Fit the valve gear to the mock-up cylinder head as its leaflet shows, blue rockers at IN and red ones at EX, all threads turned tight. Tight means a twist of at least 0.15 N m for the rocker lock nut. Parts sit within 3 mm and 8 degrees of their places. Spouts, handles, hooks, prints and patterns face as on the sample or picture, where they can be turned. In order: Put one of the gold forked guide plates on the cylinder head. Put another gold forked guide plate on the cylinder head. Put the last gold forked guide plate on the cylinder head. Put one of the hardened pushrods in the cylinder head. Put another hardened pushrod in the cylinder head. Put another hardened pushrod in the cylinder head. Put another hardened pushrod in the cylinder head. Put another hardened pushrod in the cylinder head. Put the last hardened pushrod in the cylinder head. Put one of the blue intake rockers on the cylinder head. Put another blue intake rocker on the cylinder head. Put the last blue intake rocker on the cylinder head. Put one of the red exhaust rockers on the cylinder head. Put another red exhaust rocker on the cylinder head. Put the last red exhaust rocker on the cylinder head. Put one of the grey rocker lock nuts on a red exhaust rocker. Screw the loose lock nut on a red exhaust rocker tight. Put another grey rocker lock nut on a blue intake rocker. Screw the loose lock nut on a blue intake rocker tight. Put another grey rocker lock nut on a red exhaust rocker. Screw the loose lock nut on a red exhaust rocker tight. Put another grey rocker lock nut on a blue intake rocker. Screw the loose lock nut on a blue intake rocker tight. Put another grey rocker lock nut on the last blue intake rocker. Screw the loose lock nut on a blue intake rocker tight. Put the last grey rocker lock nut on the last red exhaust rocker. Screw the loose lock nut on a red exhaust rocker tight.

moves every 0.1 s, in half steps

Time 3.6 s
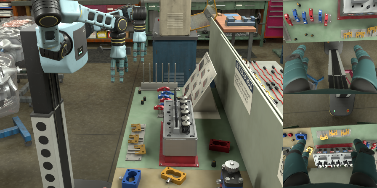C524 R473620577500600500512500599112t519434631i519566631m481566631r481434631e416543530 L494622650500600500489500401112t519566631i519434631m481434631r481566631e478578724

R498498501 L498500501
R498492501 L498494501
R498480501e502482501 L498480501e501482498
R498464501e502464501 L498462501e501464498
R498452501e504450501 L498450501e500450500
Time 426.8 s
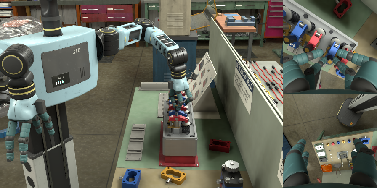C524 R427610424500600500524500597112t519434631i519566631m481566631r481434631e351555423 L538651560508600504534500406026t519521609i519479609m481486633r481514633e498581625

L500500477500658500500e495504503
L496500478498656499500e495500503
L490502478498658499500e495500503
L487500482498658499500
L482500484498658499500
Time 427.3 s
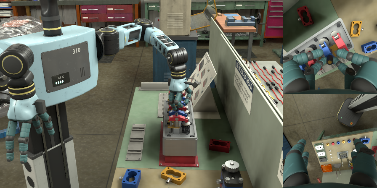C524 R427610424500600500524500597112t519434631i519566631m481566631r481434631e351554423 L537651556507600494433500426026t519521609i519479609m481486633r481514633e498582625

L479500488500656500500
L478500491500656500500
L476500497500656500500e502500501
L475500501498658501500e502502501
L476500505498654501500e500502500
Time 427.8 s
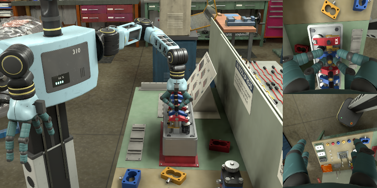C524 R427610424500600500524500597112t519434631i519566631m481566631r481434631e351555423 L533651554498600491403500523026t519521609i519479609m481486633r481514633e498581625

L479500508499638502500e502500499
L483502510500616500500e502500499
L490500507500576500500e502500499
L493500504500542500500e501500498
hold
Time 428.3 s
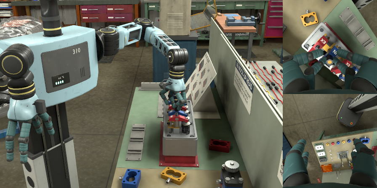C524 R427610424500600500524500597112t519434631i519566631m481566631r481434631e351555423 L530651556493600494435500576026t519521609i519479609m481486633r481514633e498581625

hold
hold
hold
Lm500492500r500508500
Lm500489500r500511500
hold
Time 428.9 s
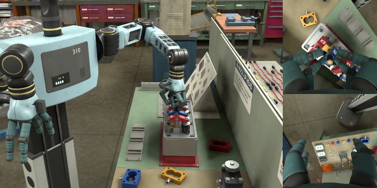C524 R427610424500600500524500597112t519434631i519566631m481566631r481434631e351555423 L530651556493600494436500577026t519521609i519479609m481479633r481520633e498581625

Lm500494499r500506499
Lm500501499r500499499
Lm500504499r500497499
Lm500504499r500496499
hold
hold
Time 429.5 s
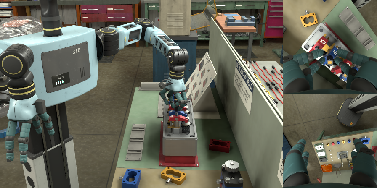C524 R427610424500600500524500597112t519434631i519566631m481566631r481434631e351555423 L530651556493600494436500577026t519521609i519479609m481480631r481520631e498581625

L502498499500464500500
L508498494500424500500
L513498491500384500500
L517498492500360500500e499502502
L520498495500346500500e499504504
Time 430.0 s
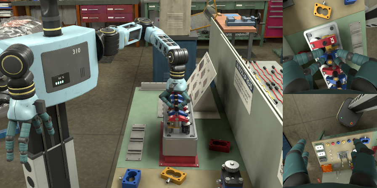C524 R427610424500600500524500597112t519434631i519566631m481566631r481434631e351555423 L533651554497600491403500526026t519521609i519479609m481480631r481520631e498581625

L521498500500340500500e497504503
L521498506501338498500e497502503
L519500512501338498500e499502502
L516500515501338498500e499502502
L513500518501338498500e502502501
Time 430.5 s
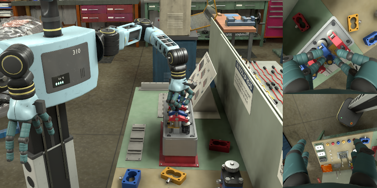C524 R427610424500600500524500597112t519434631i519566631m481566631r481434631e351555423 L537651556506600494434500425026t519521609i519479609m481480631r481520631e498582625

L508498521501338498500e502500501
L503498524501338498500e502500501
L499498525501338498500e502500501
L493500525501338498500e500502500
L488500521500338500500e502504499
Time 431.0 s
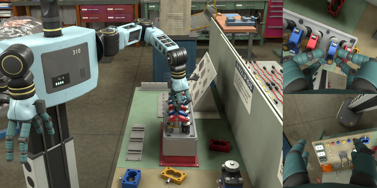C524 R427610424500600500524500597112t519434631i519566631m481566631r481434631e351555423 L538651561508600504538500407026t519521609i519479609m481480631r481520631e498582625

Re501502498 L484500520500338500500e502504499
L481498515500338500500e503502497
L478498512500340500500e504502495
L477498508502350501500e506502495
L478500504502370501500e502504499
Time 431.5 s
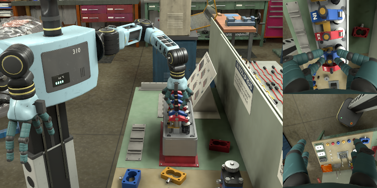C524 R427610424500600500524500597112t519434631i519566631m481566631r481434631e351555423 L534651563501600509599500490026t519521609i519479609m481480631r481520631e498582625

L485500502502410501500
L492500500500450500500
hold
hold
hold
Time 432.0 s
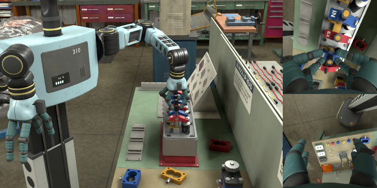C524 R427610424500600500524500597112t519434631i519566631m481566631r481434631e351555423 L533651563498600509598500520026t519521609i519479609m481480631r481520631e498583625

hold
L498498501m500509500r500491500
hold
hold
Lm500506499r500493499
Lm500510497r500490497
Lm500513496r500487496
Lm500516494r500484494
Lm500517493r500483493
Lm500518492r500482492
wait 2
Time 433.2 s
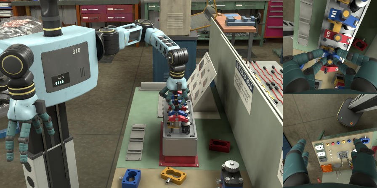C524 R427610424500600500524500597112t519434631i519566631m481566631r481434631e351555423 L533651563498600509598500520026t519521609i519479609m481486632r481514632e498583625

L502500501500532500500
L508500502500566500500
L513500499500606500500
L518500497500634500500
L517500492501650498500e496498501
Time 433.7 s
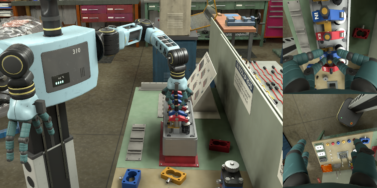C524 R427610424500600500524500597112t519434631i519566631m481566631r481434631e351555423 L535651563502600509597501474026t519521609i519479609m481486632r481514632e498582625

L516500488501658498500e493502502
L513500483498662499500e495504503
L510500480500662500500
L504500478500662500500
L500500477498662499500
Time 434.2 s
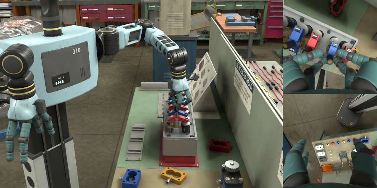C524 R428610424500600500524500597112t519434631i519566631m481566631r481434631e351555423 L538651560508600502521500402026t519521609i519479609m481486632r481514632e498582625

L494500477498662499500
L490500478498662499500e497498503
L485500481498662499500e495500503
L482500484498662499500e498502501
L478500489498662499500e498500501
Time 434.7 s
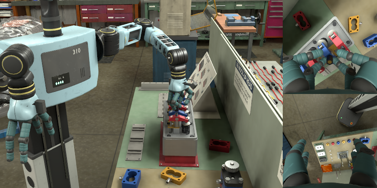C524 R427610424500600500524500597112t519434631i519566631m481566631r481434631e351555423 L536651555505600493422500438026t519521609i519479609m481486632r481514632e498581625

L475500493498662499500e500500500
L473500499500664500500e498500499
L474500503500660500500e502502499
L477500506500644500500
L483500510499622502500
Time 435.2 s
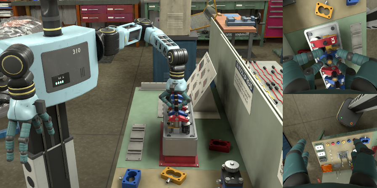C524 R427610424500600500524500597112t519434631i519566631m481566631r481434631e351555423 L532651555497600492409500540026t519521609i519479609m481486632r481514632e498581625

L488500507499582502500
Lm500506498r500495498
Lm500509497r500493497
Lm500512495r500490496
Lm500515494r500486494
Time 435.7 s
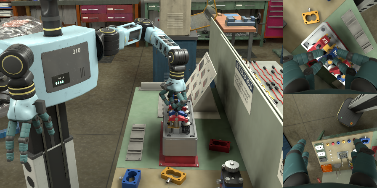C524 R427610424500600500524500597112t519434631i519566631m481566631r481434631e351555423 L530651555493600494428500570026t519521609i519479609m481485632r481515632e498581625

Lm500518493r500483493
Lm500505497r500496497
Lm500500497r500501497
Lm500496498r500505498
L498498501m500493499r500508499
Lm500491501r500508501
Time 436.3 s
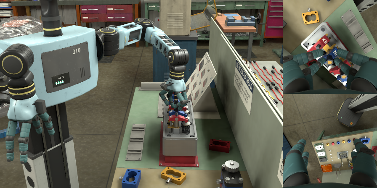C524 R427610424500600500524500597112t519434631i519566631m481566631r481434631e351555423 L530651556493600494428499570026t519521609i519479609m481480630r481520630e498581625

Lm500496501r500503501
Lm500501501r500499501
Lr500497500
hold
hold
L498486501r500499500
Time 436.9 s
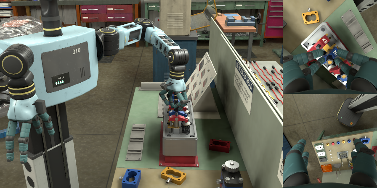C524 R427610424500600500524500597112t519434631i519566631m481566631r481434631e351555423 L530651556493600494428499570026t519521609i519479609m481480631r481520631e498581625

L496474499
L492460491500492500500
L487454480500478500500
L479464458500448500500
L470480439501420498500
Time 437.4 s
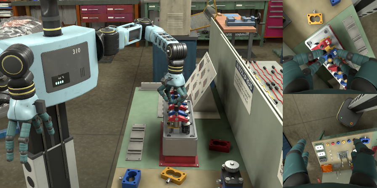C524 R427610424500600500524500597112t519434631i519566631m481566631r481434631e351555423 L529644552494600493418500558026t519521609i519479609m481480631r481520631e498581625

L462498424500400500500
L457512419500392500500
L454528416498388499500
L452544413498386499500
L452560413498386499500
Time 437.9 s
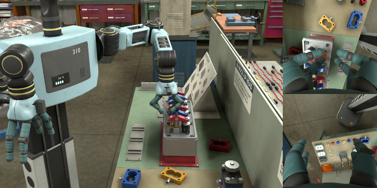C524 R427610424500600500524500597112t519434631i519566631m481566631r481434631e351555423 L521649535501600492401500487026t519521609i519479609m481480631r481520631e509582616

L453570411498386499500e582524405
L453578411498386499500e579528392
L455580412498386499500
L455582412498386499500
L453584411498386499500
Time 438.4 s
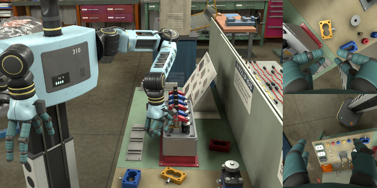C524 R427610423500600500524500597112t519434631i519566631m481566631r481434631e351555423 L512664517506600495438500421026t519521609i519479609m481480631r481520631e525588595

L453584411498384499500
L453584411499384498500
L455582412499386498500
L455582412498386499500
L455582412498386499500e475574385
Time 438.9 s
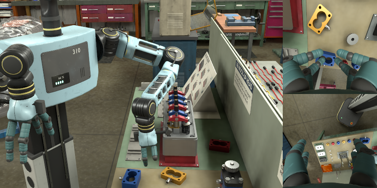C524 R427610423500600500524500597112t519434631i519566631m481566631r481434631e351555423 L503681499509600501512500401026t519521609i519479609m481480631r481520631e528603568

L458582415498386499500
L460576422500396500500
L466566432498410499500
L475548449498432499500
L482534468498454499500
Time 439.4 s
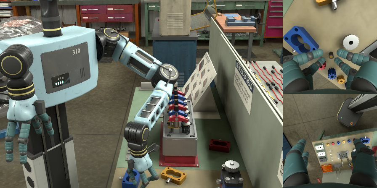C524 R427610423500600500524500597112t519434631i519566631m481566631r481434631e351555423 L496694485506600506568500427026t519521609i519479609m481480631r481520631e520615550

L492518485
hold
hold
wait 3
L501500502
L503500503
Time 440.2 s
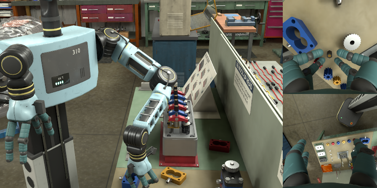C524 R427610423500600500524500597112t519434631i519566631m481566631r481434631e351555423 L495696484506600506573500432026t519521609i519479609m481480631r481520631e518617548

hold
hold
hold
hold
L497508503500496500500
L495516503500492500500
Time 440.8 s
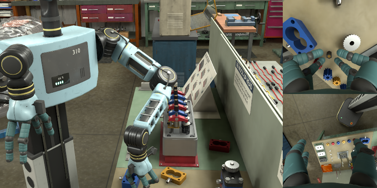C524 R427610423500600500524500597112t519434631i519566631m481566631r481434631e351555423 L495696484506600506574500433026t519521609i519479609m481480631r481520631e518617548

L494534505500490500500
L494546505
L497546503
L498534501
L499520502
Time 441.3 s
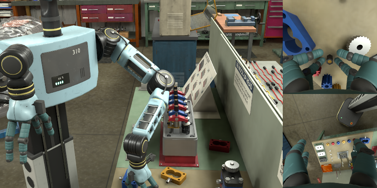C524 R427610423500600500524500597112t519434631i519566631m481566631r481434631e351555423 L495704484505600507577500436026t519521609i519479609m481480631r481520631e516621547

hold
hold
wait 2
Lm500508500r500493500
hold
hold
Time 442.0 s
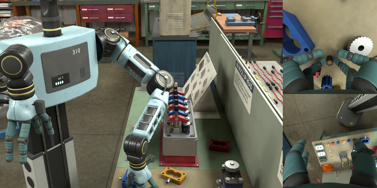C524 R427610423500600500524500597112t519434631i519566631m481566631r481434631e351555423 L495705484505600507577500436026t519521609i519479609m481484632r481516631e515621547

Lm500504499r500496500
Lm500506498r500493499
Lm500508497r500491499
L499500504500498500500m500510496r500489498
Lm500512495r500487496
Lm500514494r500486495
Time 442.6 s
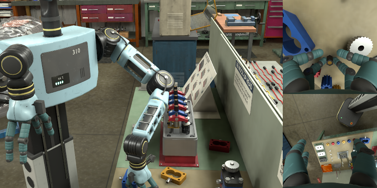C524 R427610423500600500524500597112t519434631i519566631m481566631r481434631e351555423 L495705484505600507577500436026t519521609i519479609m481486632r481514633e515621547

Lm500515493r500486494
L499500502
hold
hold
L499488502
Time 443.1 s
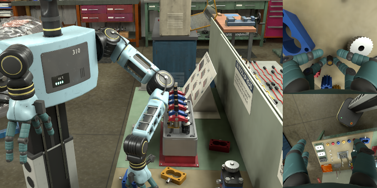C524 R427610423500600500524500597112t519434631i519566631m481566631r481434631e351555423 L495705484505600507577500436026t519521609i519479609m481486631r481514632e515621547

L501474504
L505448512500498500500
L512426524500488500500
L523408548500460500500
L537398573500430500500
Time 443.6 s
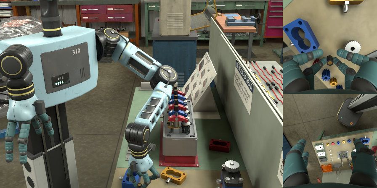C524 R427610423500600500524500597112t519434631i519566631m481566631r481434631e351555423 L497693488505600507584500445026t519521609i519479609m481486631r481514632e519617552

L547394595500406500500
L556392608502394501500
L560394615502390501500
L562394618502390501500e512434632
L561394620502390501500e501422634
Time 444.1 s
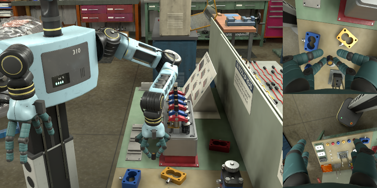C524 R427610423500600500524500597112t519434631i519566631m481566631r481434631e351555423 L508672509499600507599500513026t519521609i519479609m481486631r481514632e525608576

L559394619502388501500
L559394619504388501500
L559394619504388501500
L559402619502390501500
L556416614502390501500
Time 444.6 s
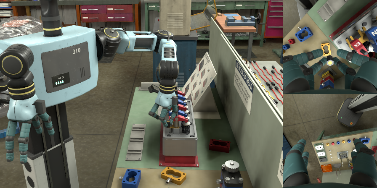C524 R427610424500600500524500597112t519434631i519566631m481566631r481434631e351555423 L520651532494600505563500578026t519521609i519479609m481486631r481514632e520591603

L553436605502400501500
L546454592502412501500
L534472568502436501500
L522484546502458501500
L511492526500478500500
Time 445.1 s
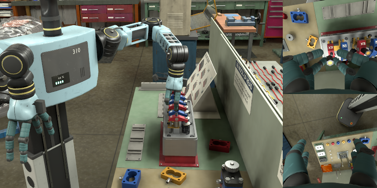C524 R427610424500600500524500597112t519434631i519566631m481566631r481434631e351555423 L528644547491600502518500598026t519521609i519479609m481486631r481514632e508579617

hold
hold
hold
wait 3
L496500499
hold
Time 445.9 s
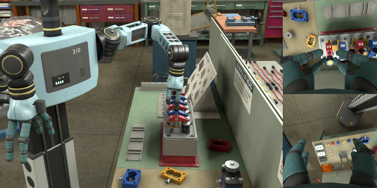C524 R427610424500600500524500597112t519434631i519566631m481566631r481434631e351555423 L528644548491600501515500599026t519521609i519479609m481486631r481514632e507578618

hold
hold
L498504499
L498512499
L500520500
L500526500
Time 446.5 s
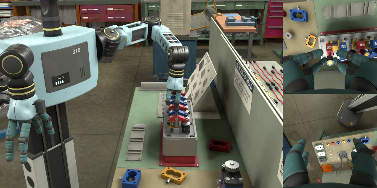C524 R427610424500600500524500597112t519434631i519566631m481566631r481434631e351555423 L528645547491600501515500599026t519521609i519479609m481486631r481514632e508579618

L500528500
L498528499
L498524499
L498518499
L498512499
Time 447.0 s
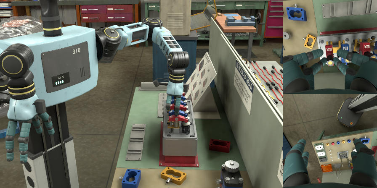C524 R427610424500600500524500597112t519434631i519566631m481566631r481434631e351555423 L528651547491600501515500599026t519521609i519479609m481486631r481514632e509580617

hold
L500504500500498500500
Lm500502501r500496498
Lr500494497
Lm500503501r500492496
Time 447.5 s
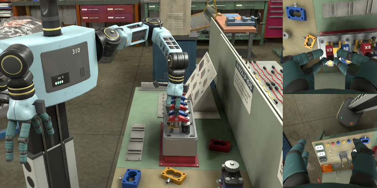C524 R427610424500600500524500597112t519434631i519566631m481566631r481434631e351555423 L528651547492600502515500599026t519521609i519479609m481486632r481515632e509580617

L499502504500522500500m500506500r500490495
L500500508500560500500m500508498r500488495
L502500513500602500500m500510496r500486495
L506500514500632500500
L510500515500650500500
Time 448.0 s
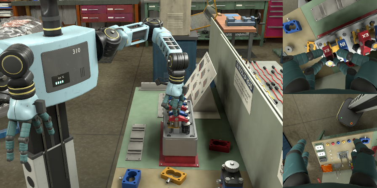C524 R427610424500600500524500597112t519434631i519566631m481566631r481434631e351555423 L529651549493600505554500584026t519521609i519479609m481486633r481514631e509580617

L515500513500660500500m500502498r500498500
L518500509500664500500m500504497r500496500
L519498506500664500500r500494500
L518498501501664498500m500506496r500490499
L518498497501662498500m500508496r500488497
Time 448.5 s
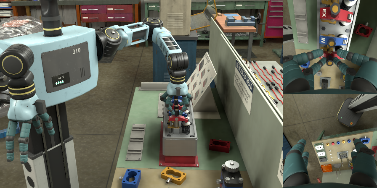C524 R428610424500600500524500597112t519434631i519566631m481566631r481434631e351555423 L533652551501600508599500490026t519521609i519479609m481485631r481515633e509579617

L517498492501662498500m500510496r500486495
L514498487500662500500
L511498484500664500500
L507500481500664500500
L502498480501664498500
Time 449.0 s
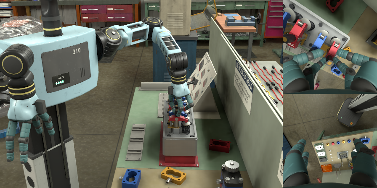C524 R428610424500600500524500597112t519434631i519566631m481566631r481434631e351555423 L537652548508600503535500406026t519521609i519479609m481485631r481514633e508579617

L497498480499662498500
L493498481498662499500m500505500r500497497e496502505
L489498482500662500500m500507500r500498497
L486500483500662500500m500509500r500498497
L483500487500662500500m500511499r500495496
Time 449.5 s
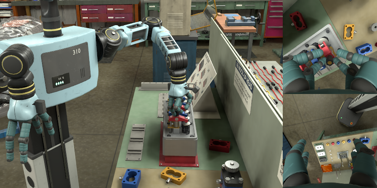C524 R427610424500600500524500597112t519434631i519566631m481566631r481434631e351555423 L536651544506600494431500427026t519521609i519479609m481485633r481516631e508579618

L480500490498662501500m500513497r500491496
L477500493498662501500m500513494r500488496
L476500497498662501500
L474500503500662500500
L477500508500658500500m500501497r500494500
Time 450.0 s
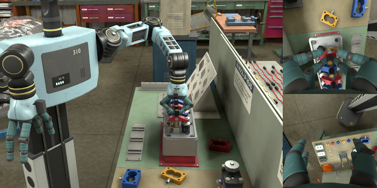C524 R428610424500600500524500597112t519434631i519566631m481566631r481434631e351555423 L532652543497600492404500529026t519521609i519479609m481487632r481516631e508579617

L478500510500648500500r500491500
L485498510500618500500r500492501
L490498505500574500500m500506496r500490499
Lm500510496r500488497
L498500499m500513496r500487494
